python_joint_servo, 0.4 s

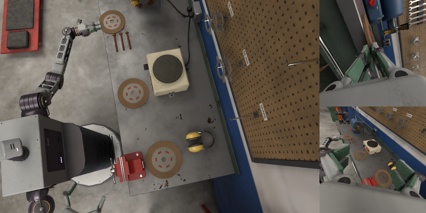R joints 63 79 0 129 -55 73 15, 348 -205 568, 53 75 -40, 79 -61 -8, 112. L joints -3 35 68 51 -72 67 -6, 378 889 4, 99 11 -1, 1 0 100, 8. Torso joints 355. Camera 637 -125 1424, 4 21 -98, 98 -20 0
right.servo_j([1.103, 1.382, 0.003, 2.256, -0.959, 1.274, 0.263])
right.gripper.move(0.112)
left.servo_j([-0.051, 0.619, 1.179, 0.898, -1.257, 1.167, -0.109])
left.gripper.move(0.008)
torso.move(0.355)

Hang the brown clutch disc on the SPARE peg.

right.servo_j([1.104, 1.382, 0.005, 2.257, -0.958, 1.274, 0.264])
left.servo_j([-0.081, 0.619, 1.202, 0.902, -1.244, 1.186, -0.104])
left.gripper.move(0.000)
